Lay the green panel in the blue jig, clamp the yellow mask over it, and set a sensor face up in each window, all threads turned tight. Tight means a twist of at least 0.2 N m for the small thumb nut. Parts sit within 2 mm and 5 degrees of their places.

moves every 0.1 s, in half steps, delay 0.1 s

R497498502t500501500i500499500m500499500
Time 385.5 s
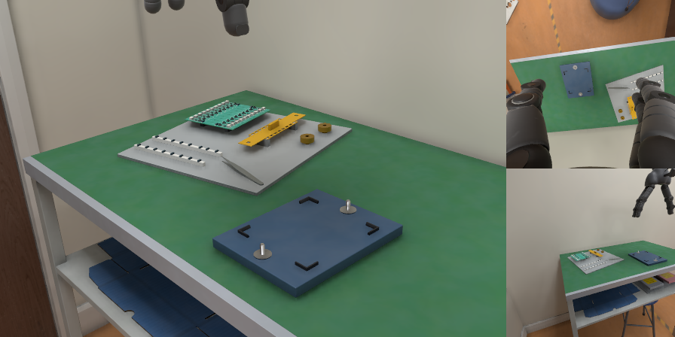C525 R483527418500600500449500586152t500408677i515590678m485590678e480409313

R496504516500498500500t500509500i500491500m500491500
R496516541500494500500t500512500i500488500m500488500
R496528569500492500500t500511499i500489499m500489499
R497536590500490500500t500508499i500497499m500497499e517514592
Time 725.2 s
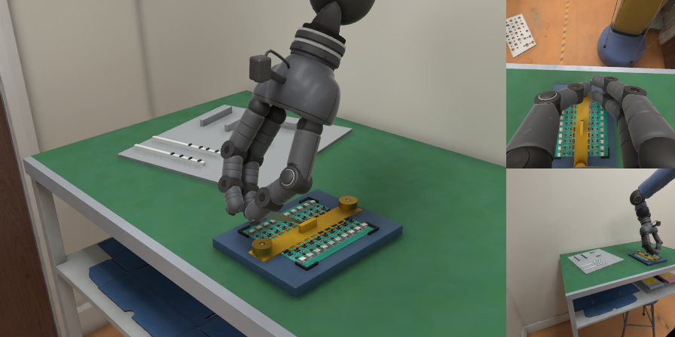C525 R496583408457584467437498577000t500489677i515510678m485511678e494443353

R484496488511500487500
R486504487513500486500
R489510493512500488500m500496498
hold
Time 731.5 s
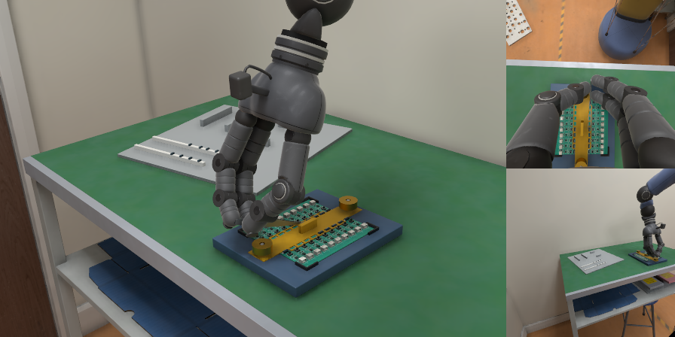C525 R494586406466591475436497577000t500490677i515510678m485511678e495442342

R495490503i500496499m500496499
R486478513501498497500t500504498
R474468527501496497500
R458472550501494497500
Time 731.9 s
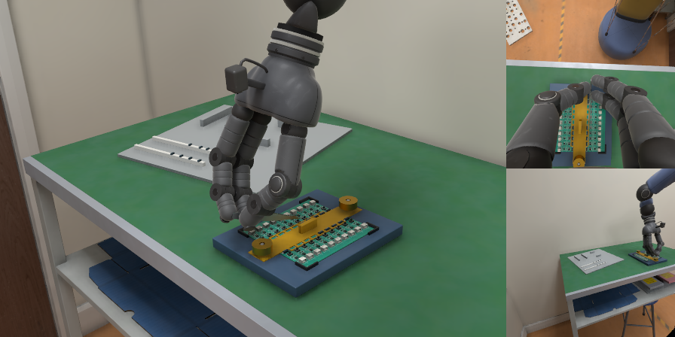C525 R493584408467591475436497577000t500489677i515510678m485511678e495441342

R444484567503492498500e496498549
R436496577503492498500e495500559
R434496581505492497500
R432498582504492495500
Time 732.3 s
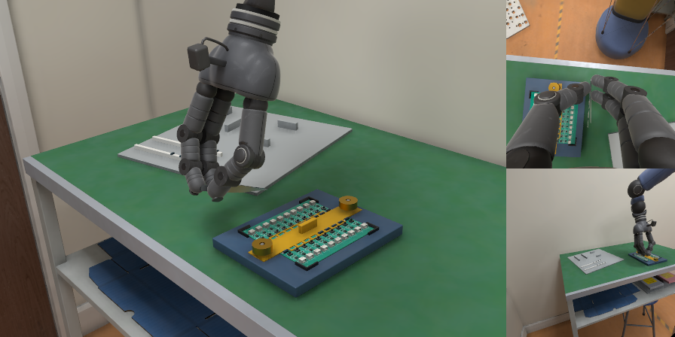C525 R480581424470592475431497572000t500489677i515510678m485511678e493439354

R431498580504492495500
R433498579503492498500e489508569
R434498581505490497500e488508570
R432496582505490497500e486510571
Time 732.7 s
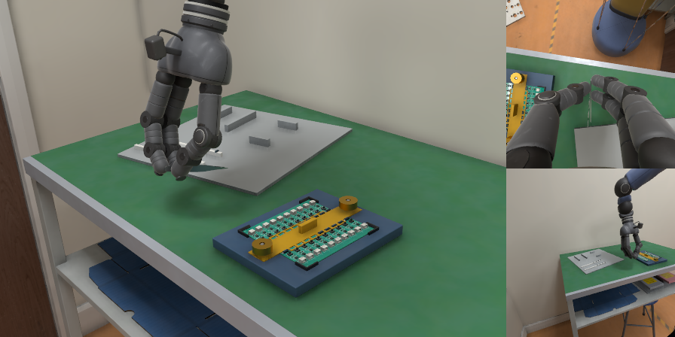C525 R468581439474593476427497568000t500489677i515510678m485511678e492440364

R431498580505492497500e482508573
R433498579505492497500
R434500578505492497500
R440510572505492497500
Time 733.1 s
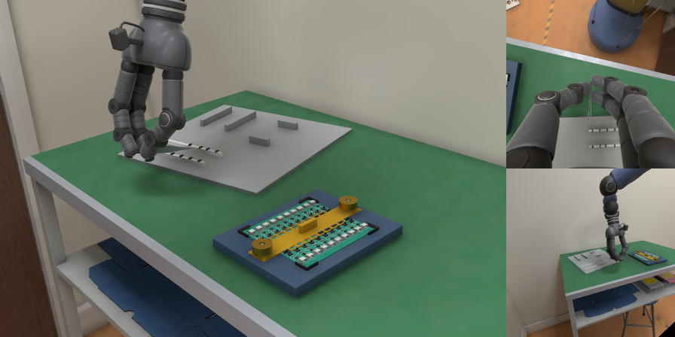C525 R455581455478595477423497563000t500489677i515510678m485511678e488441380

R448522561503494498500e478522566
R467532538503496498500
R482536517
R497524502
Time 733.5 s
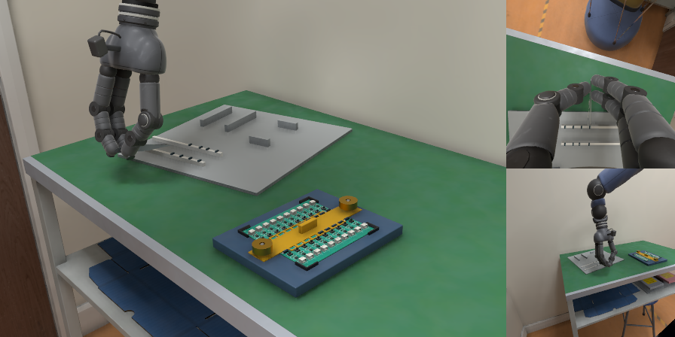C525 R446587466480596478420497560000t500489677i515510678m485511678e484445393

R499508498500500500500
hold
hold
hold
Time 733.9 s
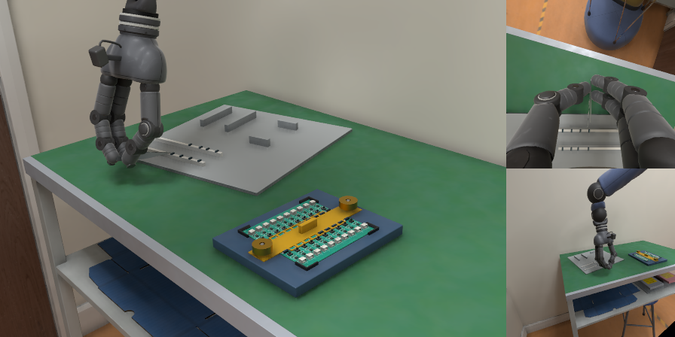C525 R446589466480595478420497560000t500489677i515510678m485511678e484447394

hold
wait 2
R500500504
R501502506
R501502506
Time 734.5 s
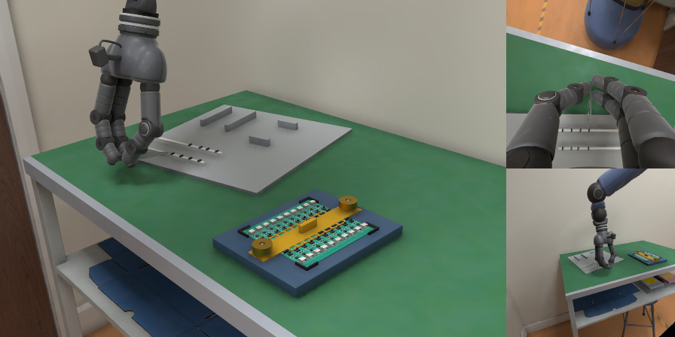C525 R446589467480595478420497560000t500489677i515510678m485511678e484447394

R500502504
R499502503
R498504501
hold
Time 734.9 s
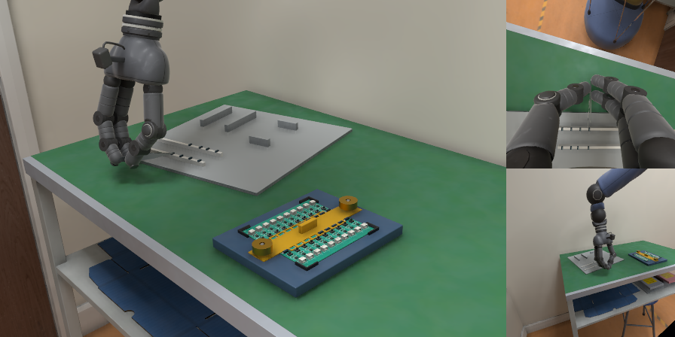C525 R446590468480595478420497560000t500489677i515510678m485511678e484448395

hold
hold
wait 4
Rt500508497i500494497m500494497
Rt500512495i500490496m500490496
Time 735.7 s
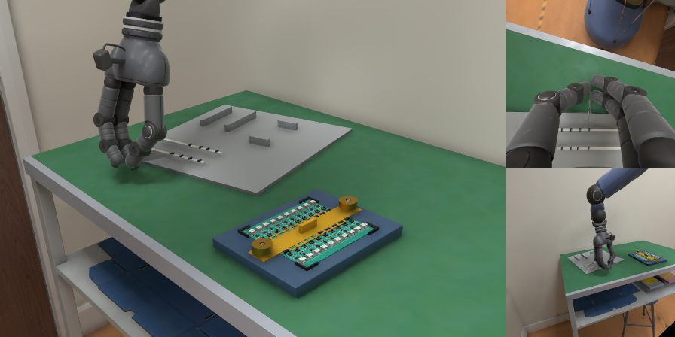C525 R446591468480595478420497560000t500489677i515510678m485511678e484449395

Rt500515493i500488495m500488495
hold
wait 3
R497496499
R497492499
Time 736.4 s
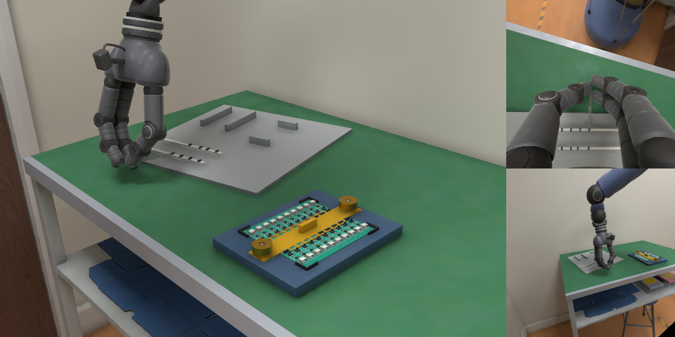C525 R446591468480595478420497560000t500490676i515509678m485510678e484449395

R498486501
R498466501
R502446496
R515434478498502501500
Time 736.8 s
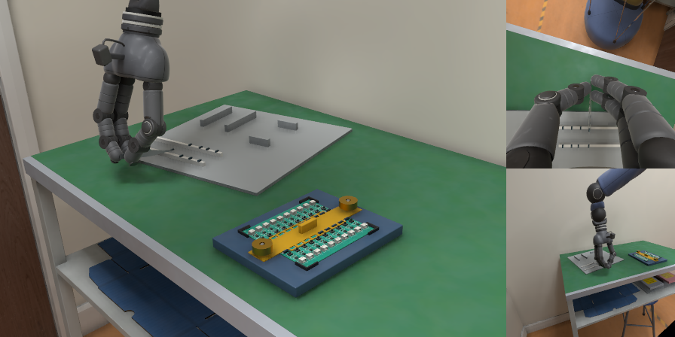C525 R447588467480595478420497560000t500490676i515509678m485510678e484447394

R530438457496506505500e508456454
R548458435492508507500e515470443
R559482422492508507500e519488438
R564498416491508505500e523502436
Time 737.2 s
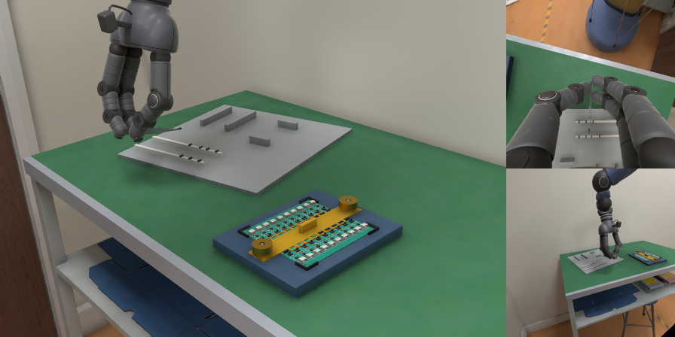C525 R454576457476594476423497563000t500490676i515509678m485510678e487438380

R563498417491508505500e519500438
R561498418490508506500
R561498418492508507500
R563498417492508507500
